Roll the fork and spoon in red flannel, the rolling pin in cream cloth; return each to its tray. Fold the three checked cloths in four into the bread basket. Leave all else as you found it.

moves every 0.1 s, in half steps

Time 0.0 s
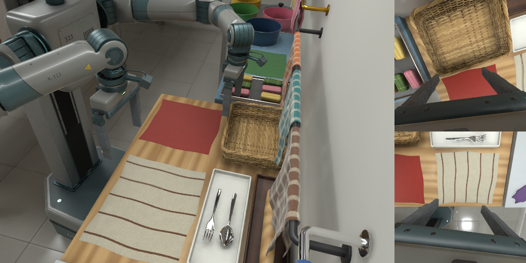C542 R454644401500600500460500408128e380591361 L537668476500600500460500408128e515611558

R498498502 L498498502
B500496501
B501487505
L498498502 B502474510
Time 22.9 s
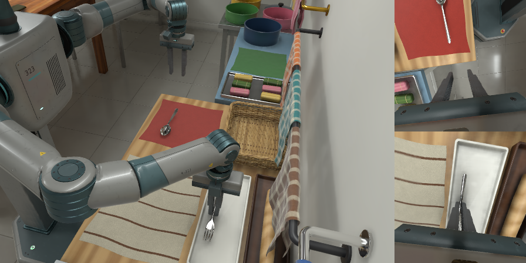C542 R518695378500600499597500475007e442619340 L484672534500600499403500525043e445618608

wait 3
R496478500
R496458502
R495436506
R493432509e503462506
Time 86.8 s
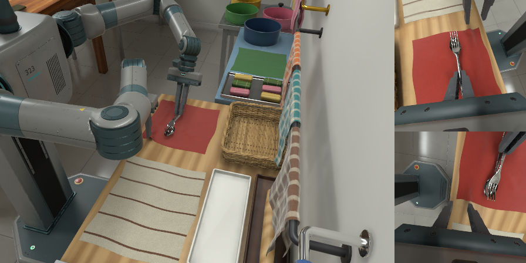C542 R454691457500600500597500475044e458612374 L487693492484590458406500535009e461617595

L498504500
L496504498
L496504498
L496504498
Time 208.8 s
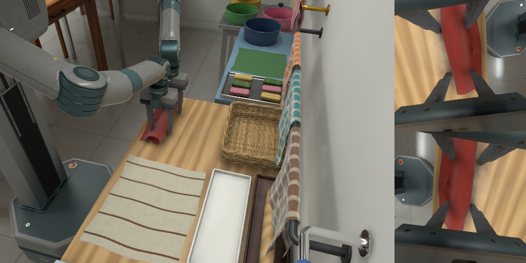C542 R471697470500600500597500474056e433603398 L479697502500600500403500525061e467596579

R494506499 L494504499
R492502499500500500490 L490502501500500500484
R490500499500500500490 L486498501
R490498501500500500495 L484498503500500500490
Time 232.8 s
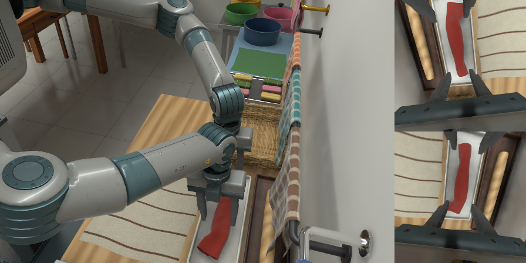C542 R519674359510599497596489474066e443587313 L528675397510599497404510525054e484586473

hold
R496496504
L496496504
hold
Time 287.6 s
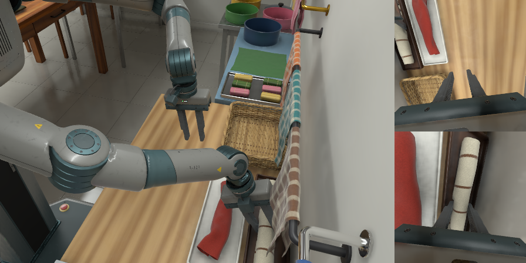C542 R554692363547587488585451478042e447603345 L503668429516599496405517525039e476587514

hold
hold
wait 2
R492494497
hold
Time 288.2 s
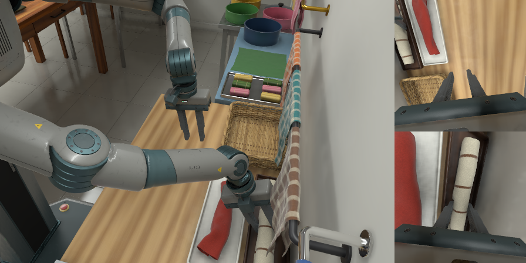C542 R554692363547587488585452478042e447603345 L503668429516599496405517525039e476587514

hold
hold
hold
R496496500
R496498500
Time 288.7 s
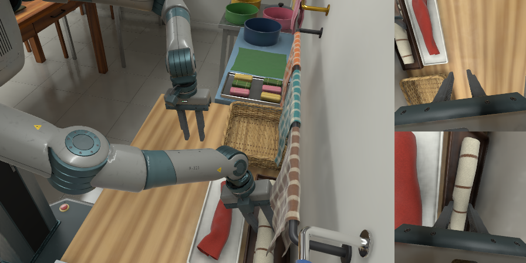C542 R554692363547587488585452478042e447603345 L503668429516599496405517525039e476587514

R494500499
R494502499
hold
hold
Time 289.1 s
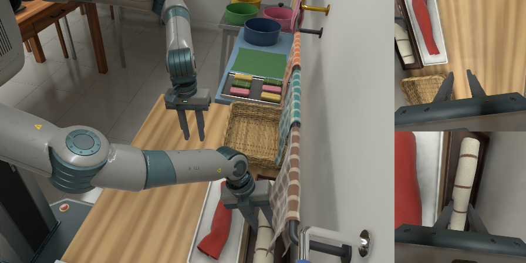C542 R554693363547587488585451478042e447603345 L503668429517599496405517525039e476587514

R494496499
hold
hold
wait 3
R496496498500500500510
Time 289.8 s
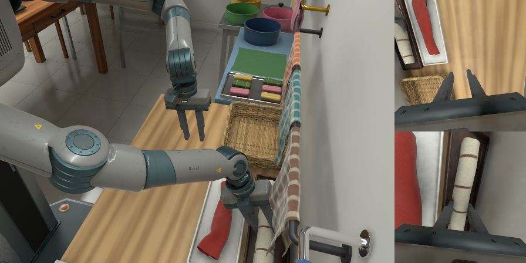C542 R554693363547587488585451478043e447603345 L503668429516599496405517525039e476587514

R496496498502502500511
R498494498
R500494498502500500505
R500490498500500500500
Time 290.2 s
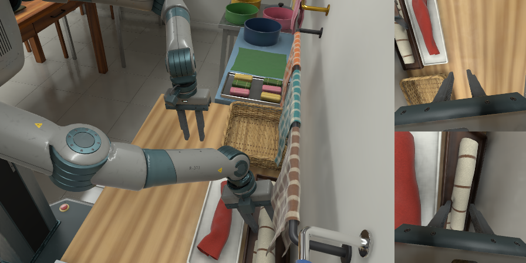C542 R555692363546588488585452477057e447603346 L503668429517599496405517525039e476587514

R496486500500500498500
R490472501498500496500
R478462502499500492500
R467454505497500490500
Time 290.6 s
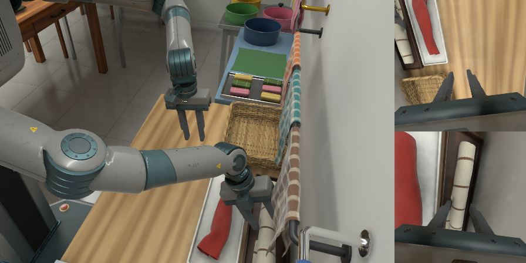C542 R553688364549586487583449478057e447601341 L503668429516599496405517525039e476587514

R457454508497500488500
R445452513497500488500
R432452516497500486500
R422454519495500484500
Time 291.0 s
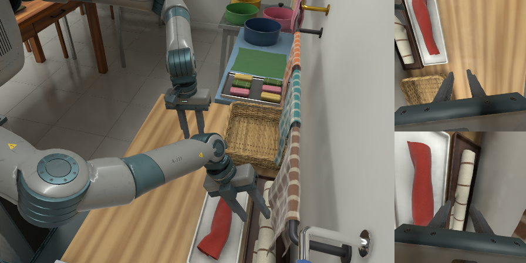C542 R544680366556582485579442479057e443599326 L503668429516599496405517525039e476587514

R418454519496500482496e476494436
R418450521496500482500
R420446523496500480496
R421444525494500479500
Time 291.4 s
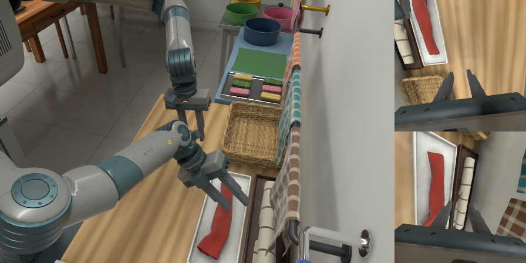C542 R532672369564575484572434480049e439598315 L503668429516599496405517525039e476587514

R425442527494500477497
R437446526494500479500
R450458522495500484500
R469474513
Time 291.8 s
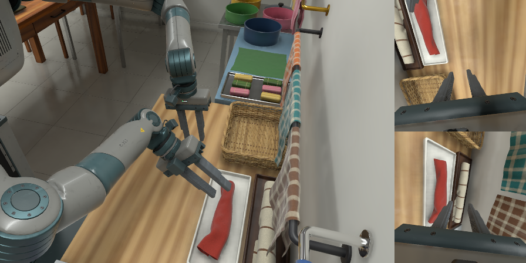C542 R521663374573566481563425483046e437599311 L503668429516599496405517525039e476587514

hold
hold
hold
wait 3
R500498500
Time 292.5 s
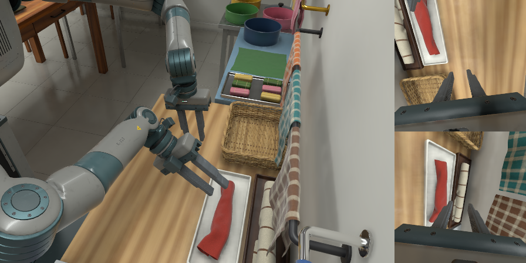C542 R519662374574565481562424483046e436599311 L503668429517599496405517525039e476587514

hold
hold
hold
R495488488498500498500 L503482488499500492500
R492474475498500496497e496482480 L510466475495500484500
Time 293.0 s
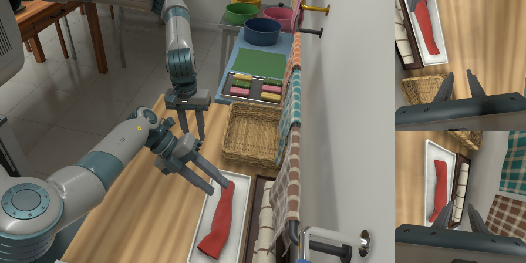C542 R519662374574564481562424483046e436599311 L503668429517598496405518525039e476587514

R490458459499500494500 L520448458492500473500
R487450449499500492500 L525436448491500467497
R487442441497500492500 L529428442491500463500
R487438441497500492497 L530424438489500463500
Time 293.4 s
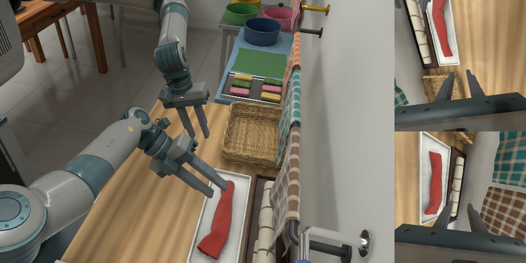C542 R518656368576562480559421484043e434595303 L507660422532594492409533524036e478585511

R489436441497500490500 L530422436489500463500
R489434443497500490500e474462449 L528422438491500465500
R491430441497502490500 L526420436491500465500
R491426439497502490497 L526418434491500465500
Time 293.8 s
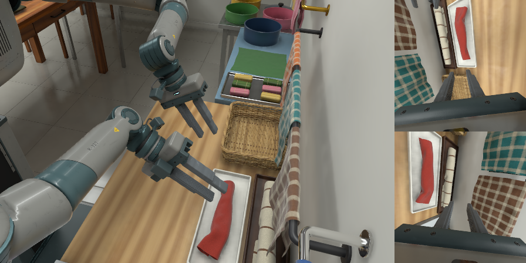C542 R516643356580556479554417486040e429588294 L513645410553584486419555521036e480583504

R492424437497500488500 L524416432491500467500
R494422437497500488500 L524414432491500467500e517476443
R495420439497500488500 L526414430491500467500
R497418442495500488497e466458457 L528416430491500465500
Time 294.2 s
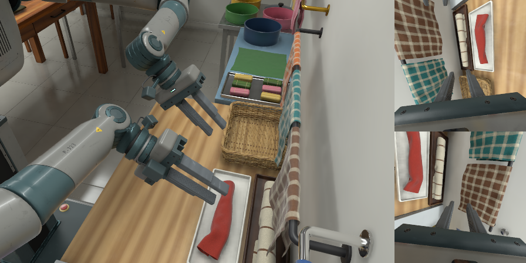C542 R516630345584550478548413487037e423582285 L518630398569571482432571518036e483579494

R499420444495500486500e465462461 L532420433491500467500
R505424446495500486500e467460463 L536420433491500467497
R511426449495500486500 L542422434491500465500
R521426450495500486500 L550424434491500465500
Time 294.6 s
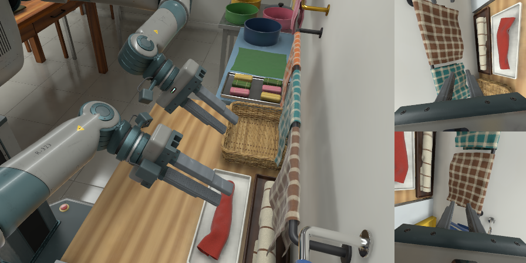C542 R516618337587543477542410489034e417575278 L523619388580557479445582514033e485576484

R533424451495500484500 L558424433489500463500
R545426450496500482497 L566428434489500465500
R552438459495500484500 L567442444493502471500e500492452
R553456467497500488500 L566458456494502479500e501488466
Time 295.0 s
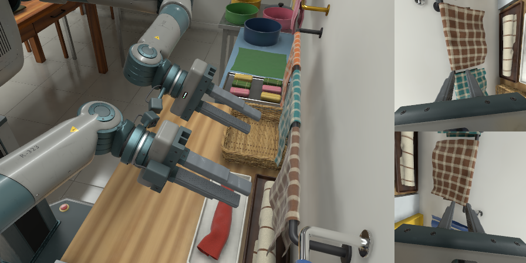C542 R524605327591533476532406492031e413571275 L536605375590536477465593509033e485574474

R554480477 L561480471497502488500
R552498485 L556498483
R545508490e519504516 L547508490
R535512493e519502516 L535512493
